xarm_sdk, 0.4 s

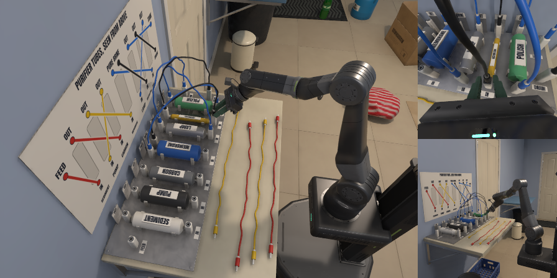R 631 -234 88, 69 18 -70, 25 -97 0, 25. Base. Camera 517 608 999, 11 -60 -79, -99 -17 0
arm.set_servo_cartesian([631.2, -234.2, 87.7, 180.0, -45.8, 14.3])
arm.set_gripper_position(195)
base.move(0.0, 0.0, 0.0)

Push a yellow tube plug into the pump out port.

arm.set_servo_cartesian([616.1, -238.2, 102.0, 180.4, -45.6, 13.8])
base.move(-0.1, 0.0, 0.0)
